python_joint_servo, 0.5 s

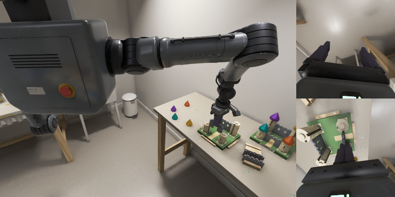R joints 58 108 -96 99 -52 4 48, 192 -655 978, 1 0 -100, -57 82 0, 5. L joints 0 -1 17 99 -5 -99 -12, 419 348 875, 0 0 -100, 0 100 0, 94. Torso joints 555. Base. Camera -437 -318 1515, 86 6 -51, 5 -100 -3
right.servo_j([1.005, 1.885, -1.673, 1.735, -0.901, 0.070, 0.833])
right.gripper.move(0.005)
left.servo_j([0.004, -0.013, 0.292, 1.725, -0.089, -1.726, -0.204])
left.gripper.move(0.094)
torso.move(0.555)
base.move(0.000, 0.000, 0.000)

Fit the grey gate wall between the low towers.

right.servo_j([0.979, 1.823, -1.742, 1.684, -0.805, 0.066, 0.841])
right.gripper.move(0.000)
